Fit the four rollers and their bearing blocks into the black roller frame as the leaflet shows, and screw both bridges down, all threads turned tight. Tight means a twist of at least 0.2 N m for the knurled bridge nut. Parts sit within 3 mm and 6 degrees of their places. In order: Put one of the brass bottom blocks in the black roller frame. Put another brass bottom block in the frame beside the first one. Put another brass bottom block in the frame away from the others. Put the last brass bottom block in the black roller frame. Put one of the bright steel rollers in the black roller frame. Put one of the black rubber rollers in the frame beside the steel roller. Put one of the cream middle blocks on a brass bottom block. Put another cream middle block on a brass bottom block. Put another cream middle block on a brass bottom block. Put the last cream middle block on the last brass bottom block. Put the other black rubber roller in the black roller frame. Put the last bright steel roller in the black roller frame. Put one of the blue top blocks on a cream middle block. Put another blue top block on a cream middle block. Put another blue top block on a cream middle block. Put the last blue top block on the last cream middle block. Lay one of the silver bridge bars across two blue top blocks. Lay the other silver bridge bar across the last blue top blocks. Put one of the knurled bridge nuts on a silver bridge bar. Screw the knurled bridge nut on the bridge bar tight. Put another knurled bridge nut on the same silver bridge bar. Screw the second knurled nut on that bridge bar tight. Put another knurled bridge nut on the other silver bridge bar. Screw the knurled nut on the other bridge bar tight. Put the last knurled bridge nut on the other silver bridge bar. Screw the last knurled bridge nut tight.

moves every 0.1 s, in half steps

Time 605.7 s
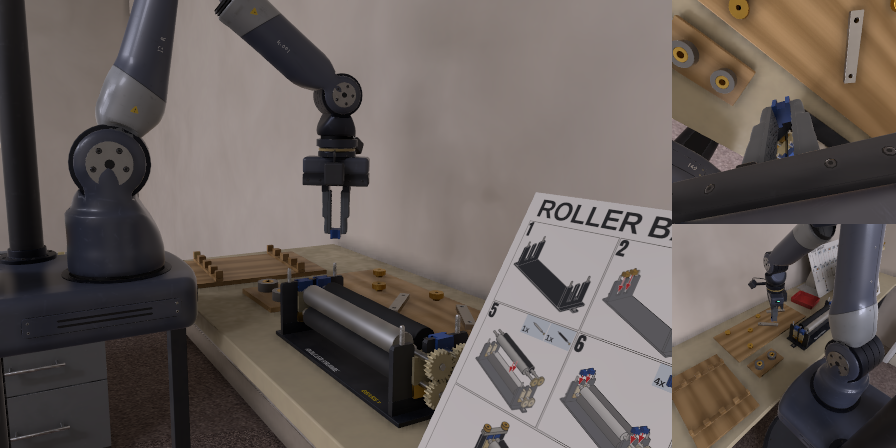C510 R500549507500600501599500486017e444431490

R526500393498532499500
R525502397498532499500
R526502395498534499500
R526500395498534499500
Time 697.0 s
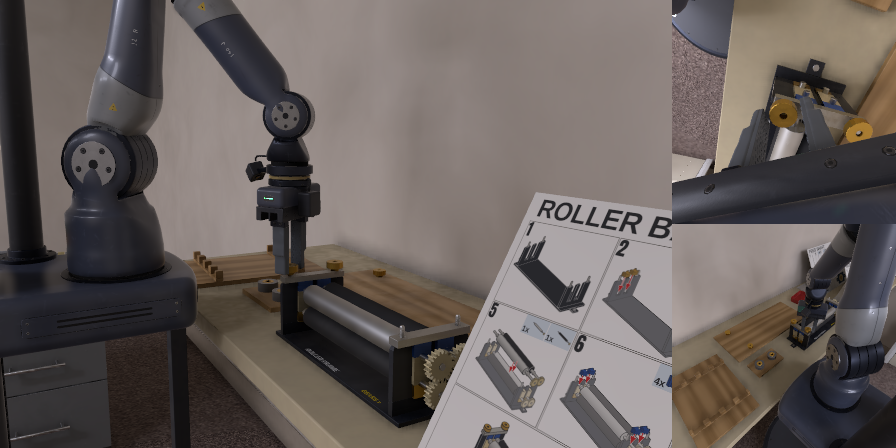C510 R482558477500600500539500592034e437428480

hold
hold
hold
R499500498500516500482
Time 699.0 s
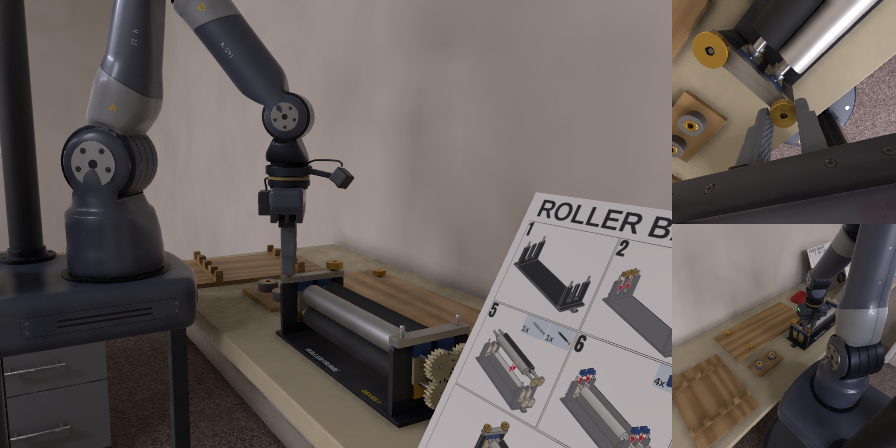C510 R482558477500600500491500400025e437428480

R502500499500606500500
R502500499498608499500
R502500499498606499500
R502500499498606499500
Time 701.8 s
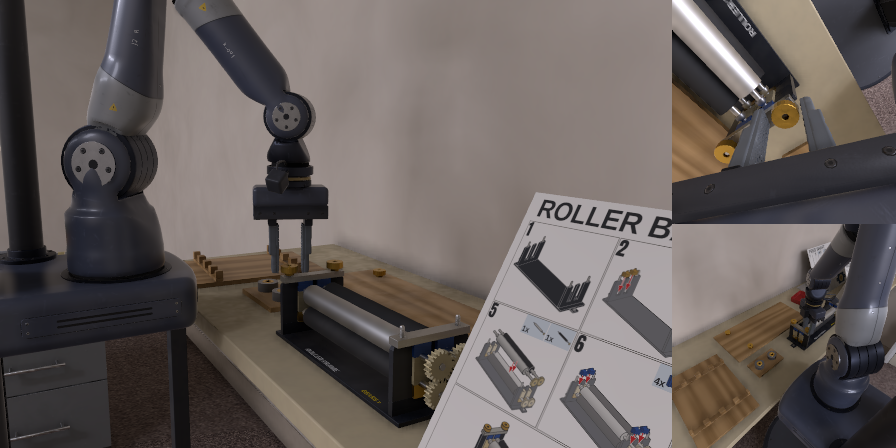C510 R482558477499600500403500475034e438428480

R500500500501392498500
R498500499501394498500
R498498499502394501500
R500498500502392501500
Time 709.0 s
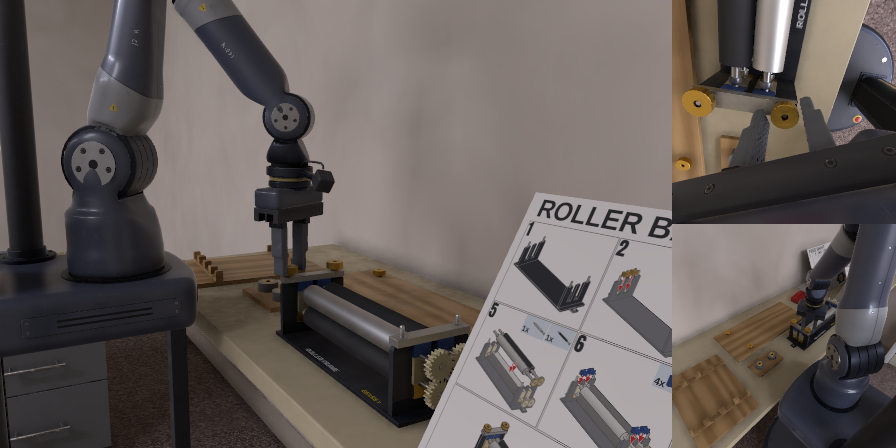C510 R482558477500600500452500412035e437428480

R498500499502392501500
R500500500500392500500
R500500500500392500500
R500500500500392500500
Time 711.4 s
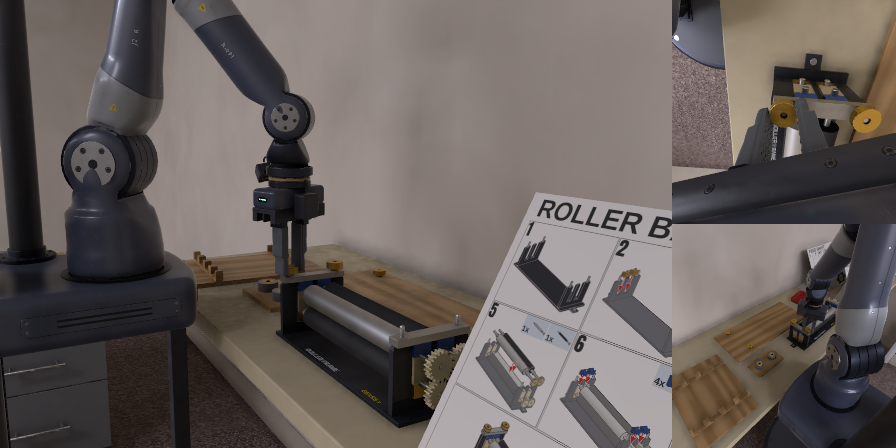C510 R482558477500600500570500571026e438428480

R500500500500608500500
R500500500498606499500
R500500500498606499500
R502500501500608500500
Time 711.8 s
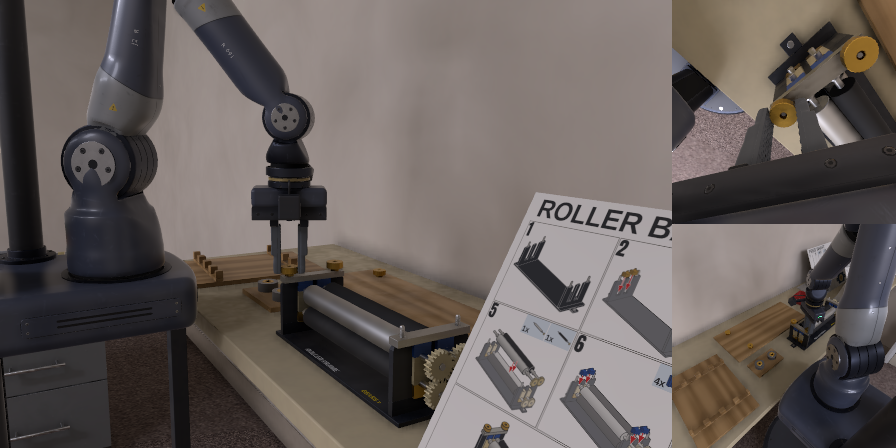C510 R482558476500600500600500497026e438428480

R502500501500606500500
R502500501500608500500
R502500501500608500500
R502500501500608500500
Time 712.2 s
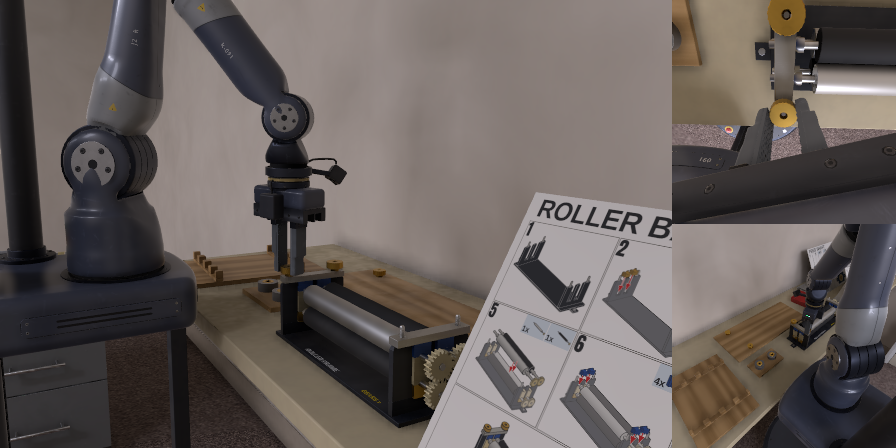C510 R482558477500600500566500425026e437428480

R502500501500606500500
R504500499500608500500
R504500499498608501500
R504500499498606501500
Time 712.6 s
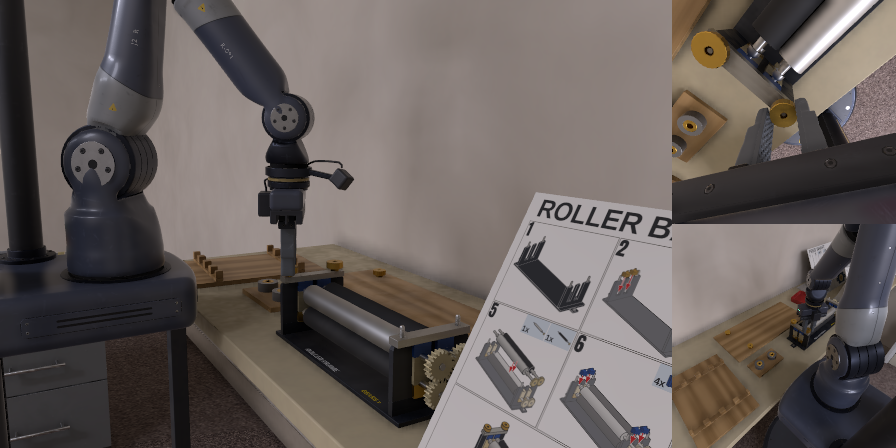C510 R482558477499600500491500400026e438429480

R502500499498606499500
R502500499499606498500
R503500497498610499500
R503500497498610499500
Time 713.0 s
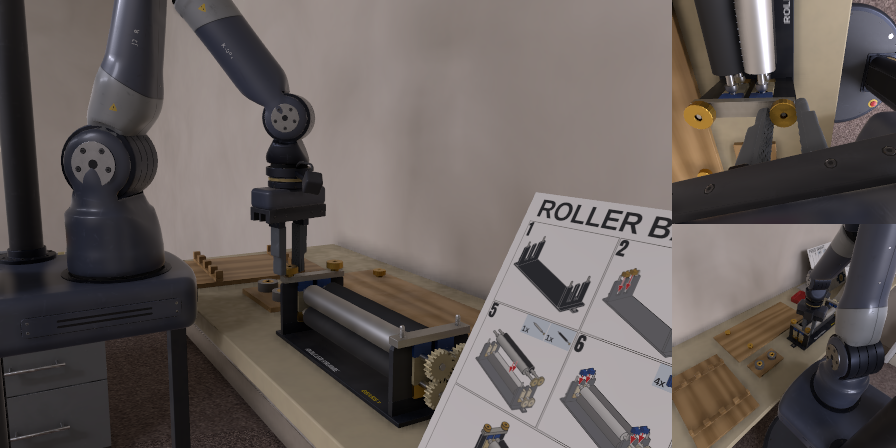C510 R482558477499600501421500438026e438429480

R503500497498606499500
R503500497498606499500
R501500496498606501500
R501500496498606501500
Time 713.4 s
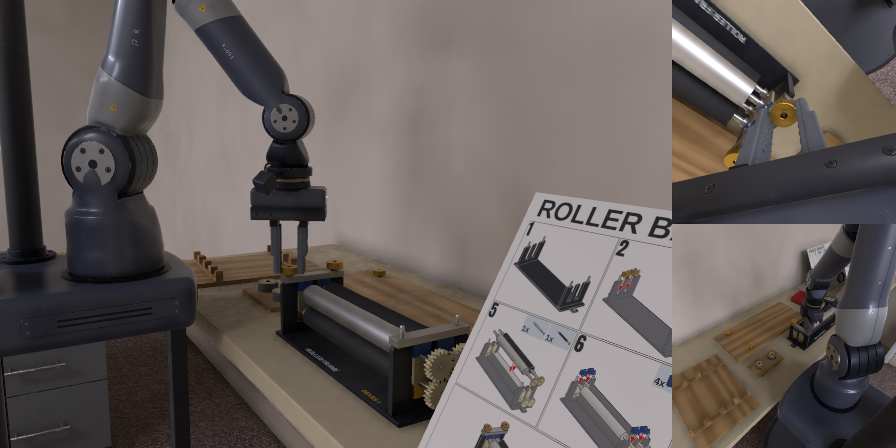C510 R482558477500600501400500504026e438428480

R501500496498608501500
R501500496498608501500
R501500498498606501500
R501500498498606499500
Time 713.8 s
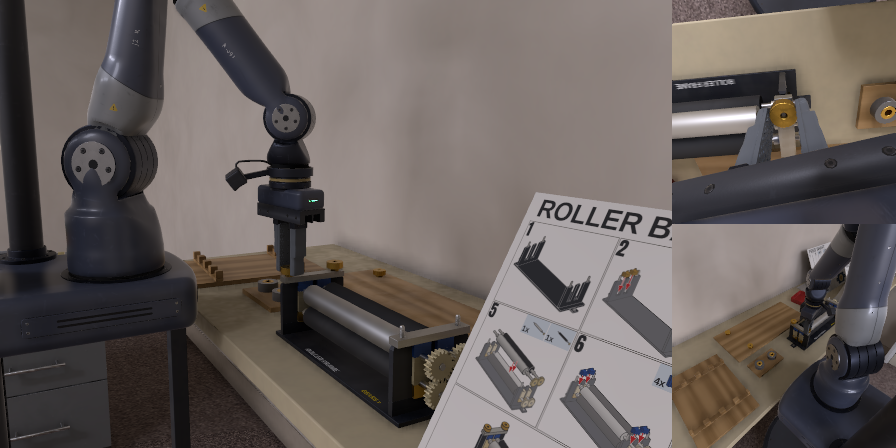C510 R482558477500600501435499576026e438429480

R501500498498600499500
R499500498498564499500
hold
hold
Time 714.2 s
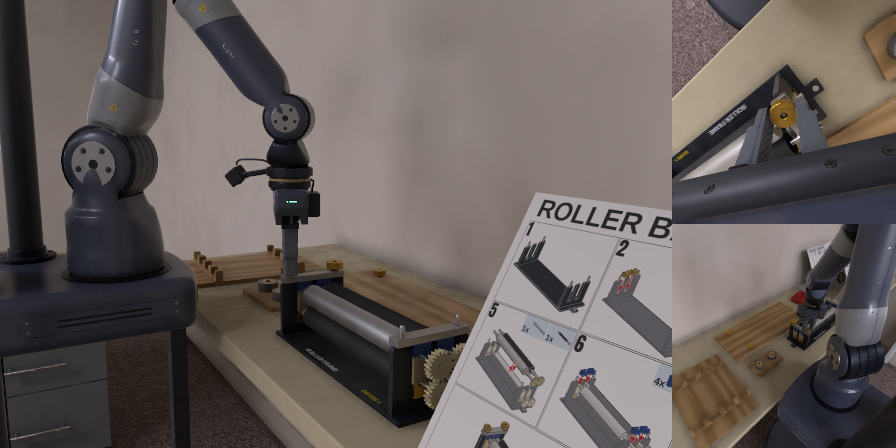C510 R482559477500600501487499599026e438428480

hold
R499500498500484500510
R499500498500464500509
R501500498500434500500
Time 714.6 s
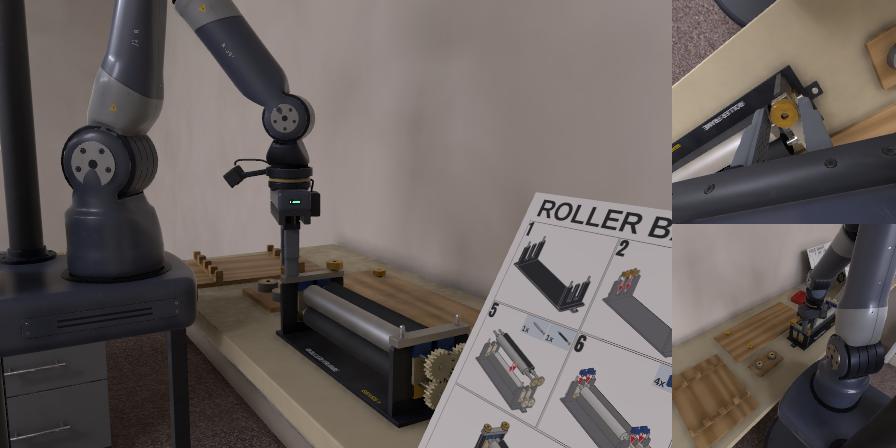C510 R482559477500600501475499597035e438429479

R500498500500410500500
R500498500500398500500
R500500500500396500500
R500500500500396500500
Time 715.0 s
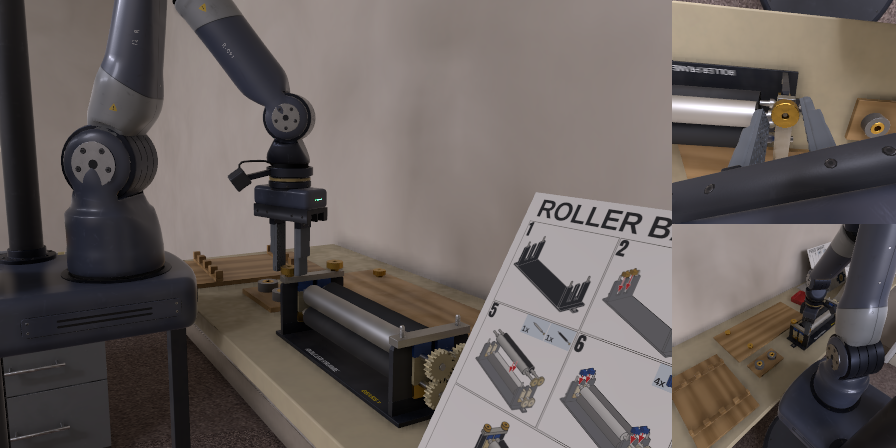C510 R482558477500600500416500555035e438429480

R500500500502398501500
R498500499502396501500
R500500500502394501500
R500500500501394498500
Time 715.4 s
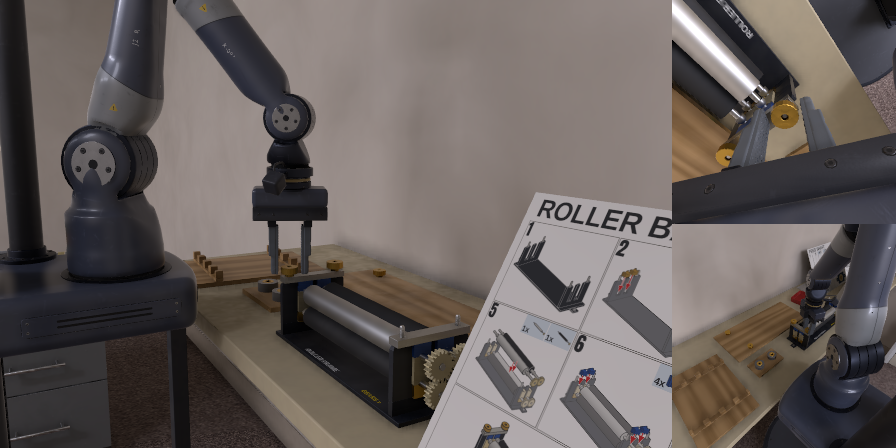C510 R482558477499600500402499479035e438429480

R500500500501398498500
R498498499500398500500
R500498500502396501500
R500500500502398501500
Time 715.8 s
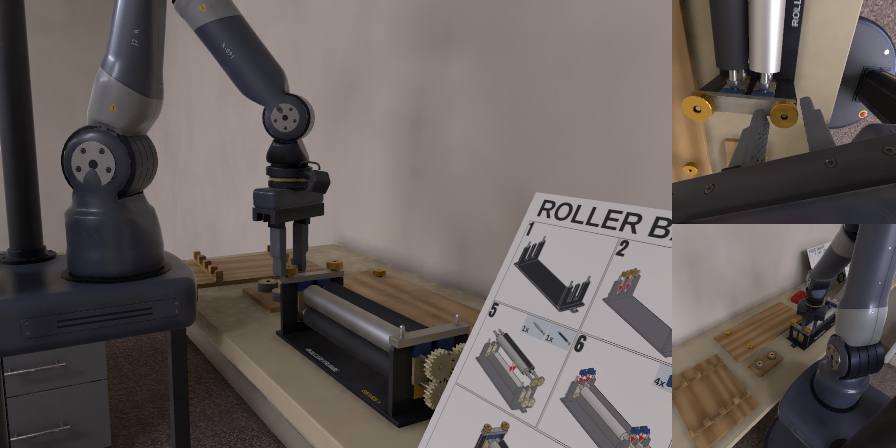C510 R482558477500600500446500416035e438428480

R500500500500396500500
R500500500500394500500
R500500500500396500500
R501500498500396500500
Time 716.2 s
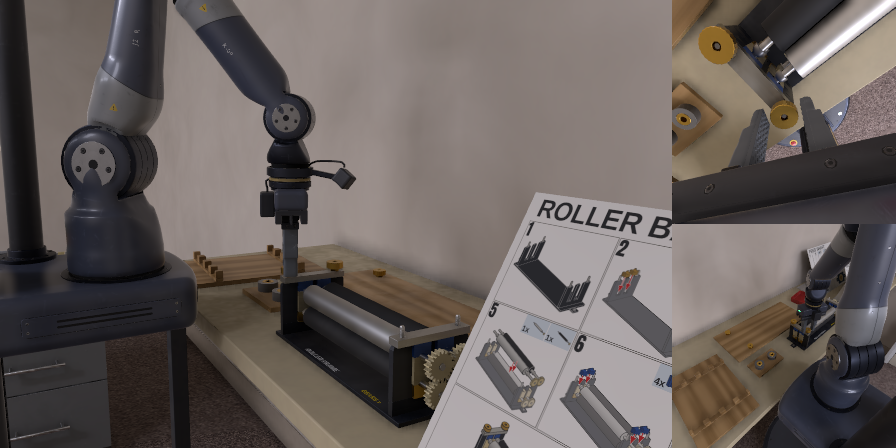C510 R482558477500600500521500402035e438429480

R498500499502396501500
R498500499502398501500
R500500500501396498500
R500500500501396498500
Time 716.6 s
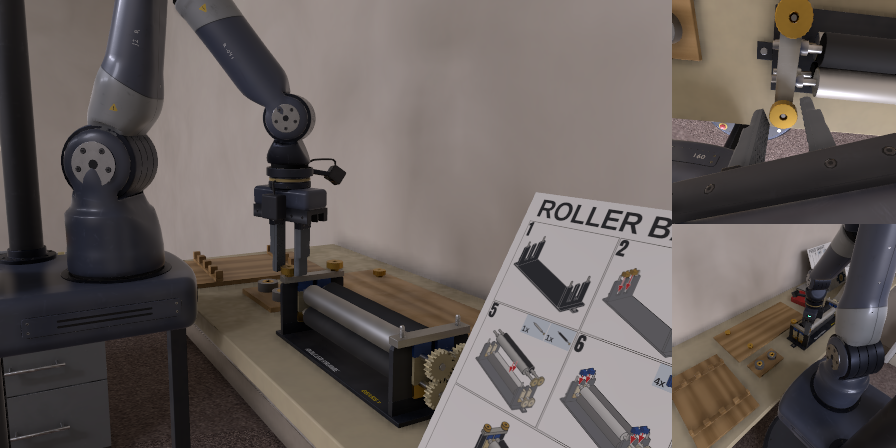C510 R482559477500600500584500446035e438429480

R500498500500396500500
R501498498500396500500
R501500498502394501500
R500500500502396501500
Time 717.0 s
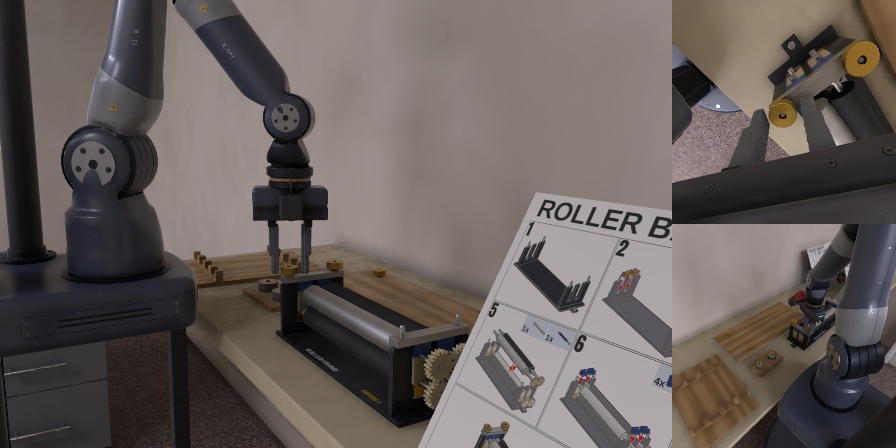C510 R482558477500600501598500522035e438429480

R500500500500398500500
R500500500501396498500
R498500499501404498500
R498500499500440500500
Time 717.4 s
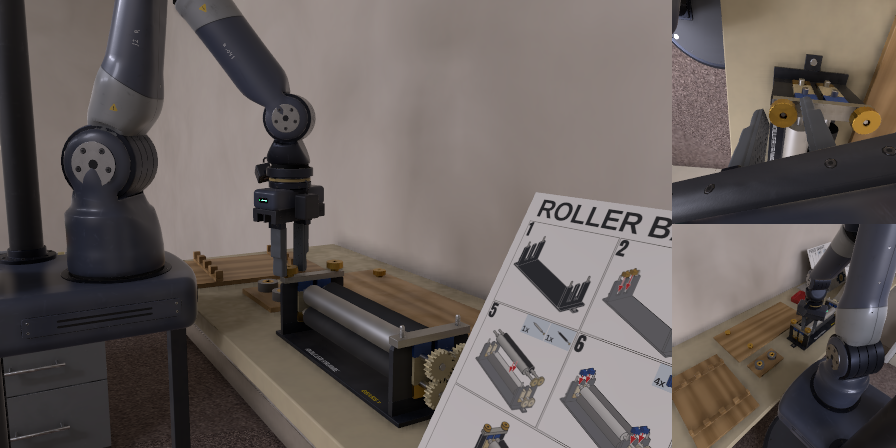C510 R482559477500600500555500584035e438428480

R500498500500480500500
hold
hold
R500502500500516500466
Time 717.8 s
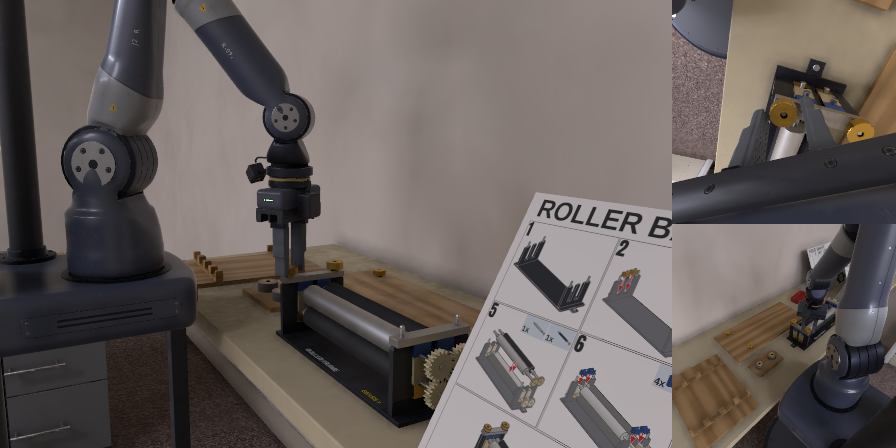C510 R482558477500600500547500588035e438428480

R500502500500536500500
R500500500500560500500
R500500500500582500500
R500500500500592500500
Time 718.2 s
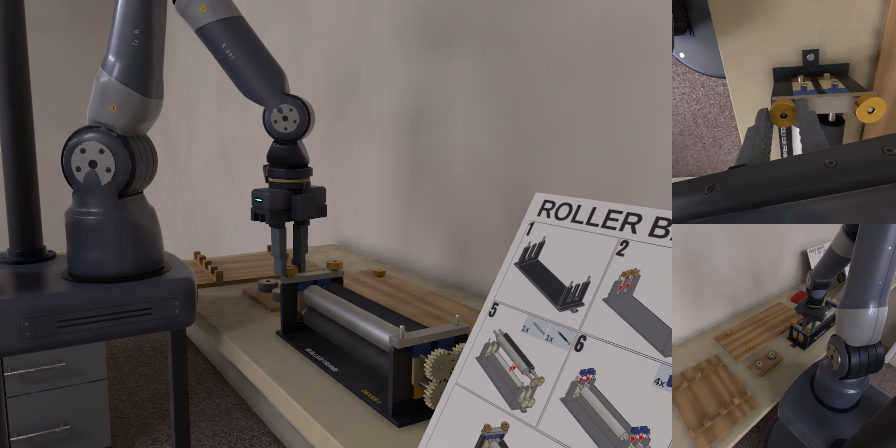C510 R482559477500600500580500560026e438429480

R500500500500594500500
R500500500499592502500
R500498500499592502500
R502498501500592500500
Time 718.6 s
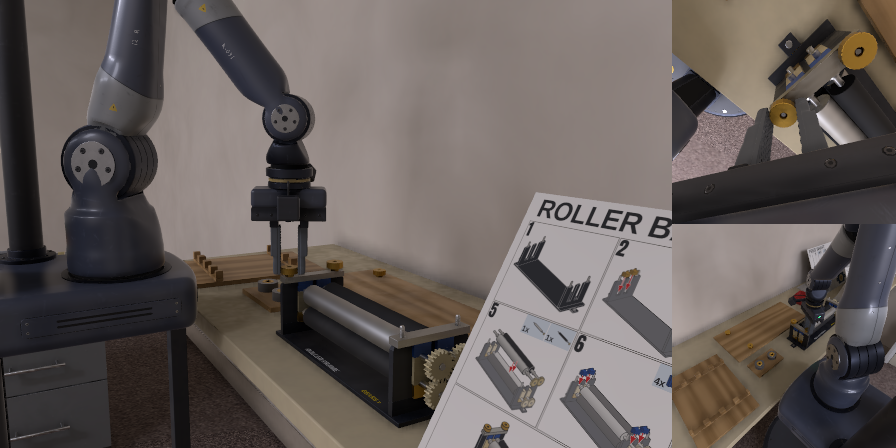C510 R482559476500600500600500495026e438429479

R502498501500590500500
R502498501500568500500
R502498501500544500500
R502498501500534500500
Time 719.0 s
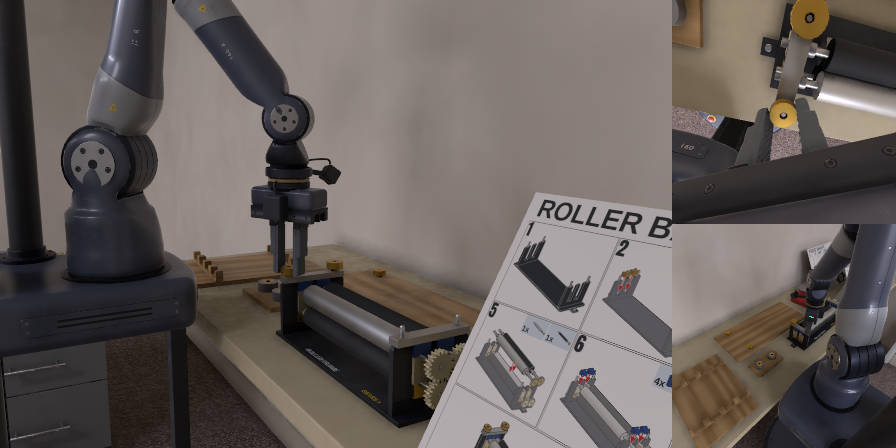C510 R482559476500600501584501446026e438429479

R502498501500532500500
R502498501500530500500
R502498501500530500500
R502498499498532499500
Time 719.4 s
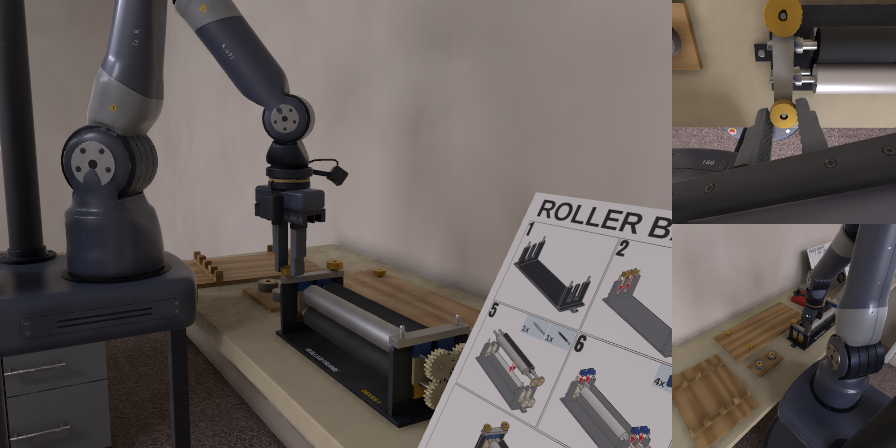C510 R482559477500600501569501428026e438429480

R502498499498532499500
R502500499500532500500
R501500498500530500500
R501500498500530500500
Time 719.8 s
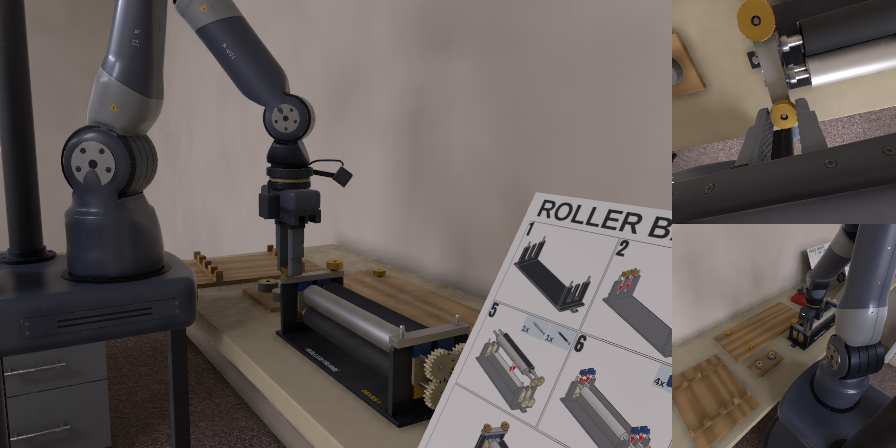C510 R482559477500600500550500414026e438429480

R501500498500534500500
R501500498500548500500
R501500498500558500500
R501500498500550500500
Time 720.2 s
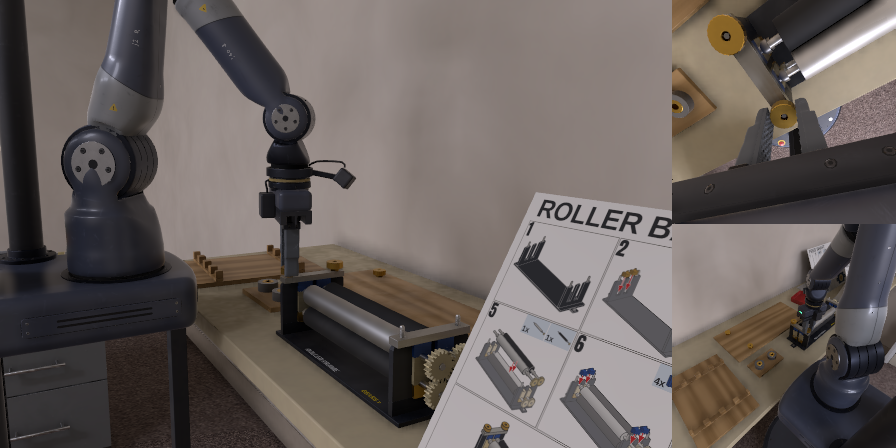C510 R482559477500600501519501402025e438429480

R501500498500534500500
R501500498498526499500
R501500498498524499500
R501500498500522500500
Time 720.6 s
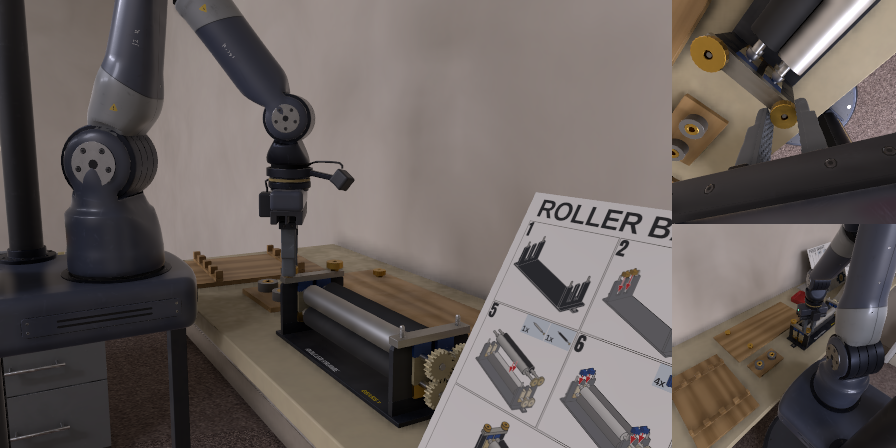C510 R482559477500600500497500400025e438429480

R501498498500522500500
R501498498500524500500
R501498498500524500500
R501498498500524500500
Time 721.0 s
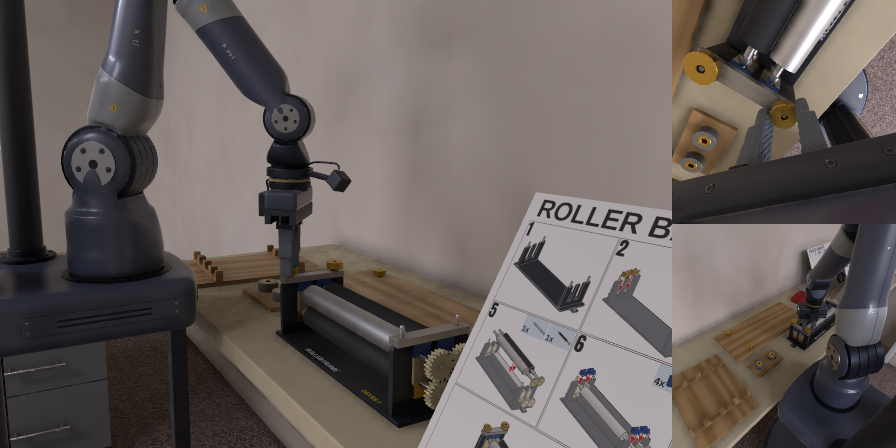C510 R482559477500600500480500402025e438429480

R501498498500524500500
R501498498500524500500
R500500500500498500500
hold
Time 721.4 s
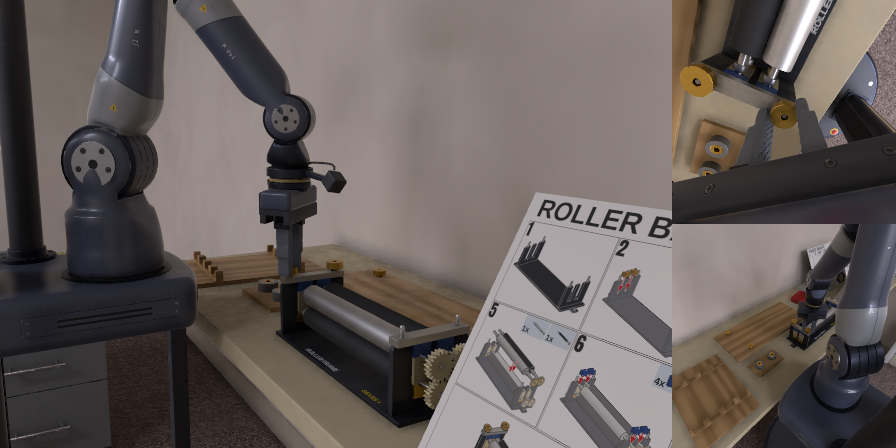C510 R482559477500600501470501405025e438429480

hold
hold
hold
R500500500500516500500
R500500500500536500500
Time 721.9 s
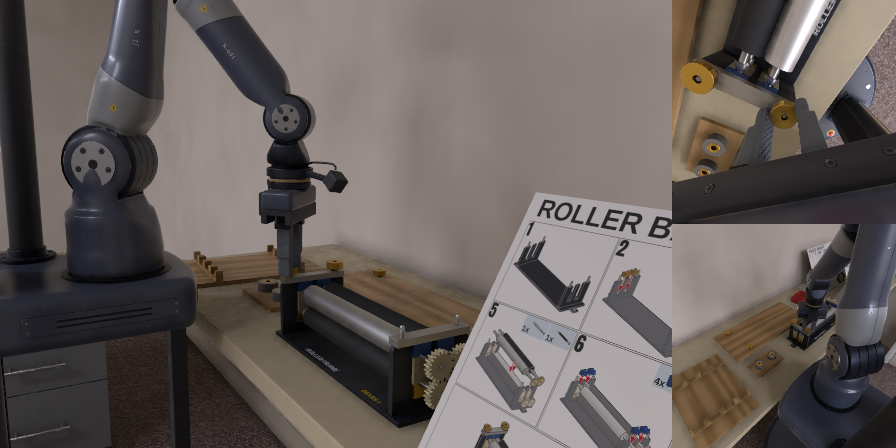C510 R482559477500600501468500405025e438429480

R500500500500544500500
R500500500500542500500
R500500500500526500500
R500500500500510500500
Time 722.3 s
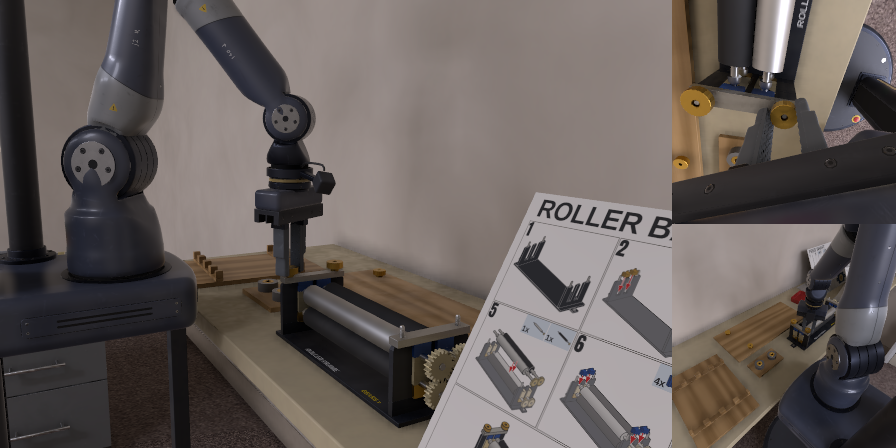C510 R482559477500600501444500417025e438429479

hold
hold
R500500500500502500510
hold
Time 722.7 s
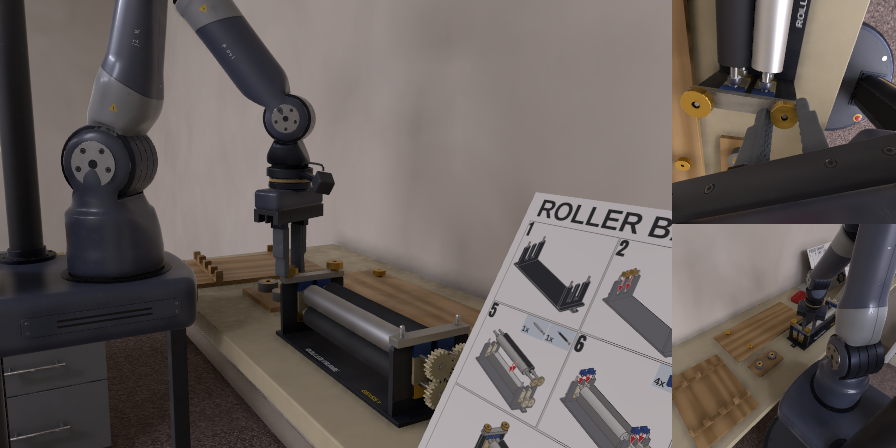C510 R482559477500600501443500418031e438429480

hold
hold
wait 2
R500478508500498500505
R504458522500494500500
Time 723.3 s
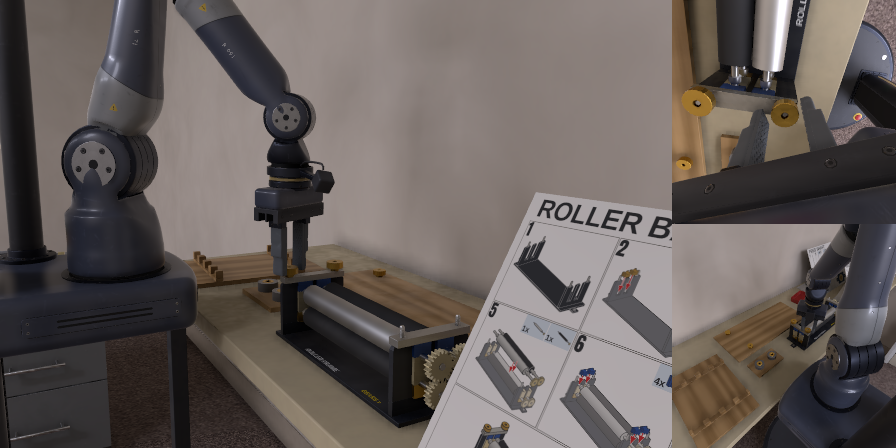C510 R482557477500600501443500418038e436428480

R511464553500478500500
R520478586500462500500
R523490603500452500500
R524496608500446500500
